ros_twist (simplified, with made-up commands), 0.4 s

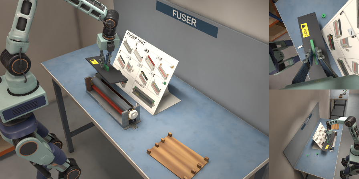R 433 -94 182, -5 28 -96, 98 -18 -10, 11. Base. Camera -201 -1255 1013, 46 65 -61, 81 -59 -2

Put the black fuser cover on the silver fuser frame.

twist: {linear: {x: -0.076, y: -0.209, z: 0.000}, angular: {x: 0.27, y: -0.16, z: 0.29}}
gripper: {position: 0.000}
cmd_vel: {linear: {x: 0.000, y: 0.000}, angular: {z: 0.000}}
